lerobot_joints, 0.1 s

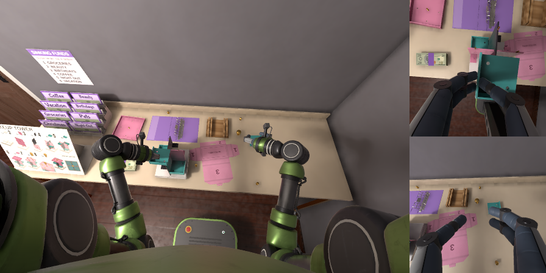R joints 12 -12 121 51 -82 61, 521 -199 302, 70 6 -71, 9 -100 1, 39, tips 0 -29 146, 12 28 147, -12 28 147. L joints 25 -14 128 47 -112 77, 396 268 278, 30 0 -96, 0 -100 0, 0, tips 0 8 145, 12 -7 146, -12 -8 146. Torso joints 797. Base. Camera 99 5 1006, 50 4 -87, 7 -100 0
{"right_j1.pos": 11.9, "right_j2.pos": -11.9, "right_j3.pos": 121.1, "right_j4.pos": 50.9, "right_j5.pos": -82.3, "right_j6.pos": 61.5, "right_grip.pos": 31, "right_thumb_x.pos": 0.0, "right_thumb_y.pos": -28.9, "right_thumb_z.pos": 145.5, "right_index_x.pos": 11.5, "right_index_y.pos": 27.6, "right_index_z.pos": 147.0, "right_middle_x.pos": -11.5, "right_middle_y.pos": 27.6, "right_middle_z.pos": 146.8, "left_j1.pos": 25.4, "left_j2.pos": -13.8, "left_j3.pos": 128.0, "left_j4.pos": 46.6, "left_j5.pos": -111.5, "left_j6.pos": 77.0, "left_grip.pos": 0, "left_thumb_x.pos": 0.0, "left_thumb_y.pos": 8.5, "left_thumb_z.pos": 144.5, "left_index_x.pos": 11.5, "left_index_y.pos": -7.3, "left_index_z.pos": 146.3, "left_middle_x.pos": -11.5, "left_middle_y.pos": -7.6, "left_middle_z.pos": 146.4, "t1.pos": 797.3, "forward.pos": 0.0, "left.pos": 0.0, "turn_left.pos": 0.0}

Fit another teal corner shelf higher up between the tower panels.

{"right_j1.pos": 11.9, "right_j2.pos": -12.0, "right_j3.pos": 121.1, "right_j4.pos": 50.9, "right_j5.pos": -82.3, "right_j6.pos": 61.5, "right_grip.pos": 31, "right_thumb_x.pos": 0.0, "right_thumb_y.pos": -29.0, "right_thumb_z.pos": 145.5, "right_index_x.pos": 11.5, "right_index_y.pos": 27.8, "right_index_z.pos": 146.9, "right_middle_x.pos": -11.5, "right_middle_y.pos": 28.0, "right_middle_z.pos": 146.7, "left_j1.pos": 33.6, "left_j2.pos": -12.4, "left_j3.pos": 118.3, "left_j4.pos": 44.4, "left_j5.pos": -110.5, "left_j6.pos": 65.3, "left_grip.pos": 0, "left_thumb_x.pos": 0.0, "left_thumb_y.pos": -4.3, "left_thumb_z.pos": 138.6, "left_index_x.pos": 11.5, "left_index_y.pos": 3.4, "left_index_z.pos": 141.4, "left_middle_x.pos": -11.5, "left_middle_y.pos": 3.2, "left_middle_z.pos": 141.5, "t1.pos": 797.3, "forward.pos": 0.1, "left.pos": -0.1, "turn_left.pos": 0.0}
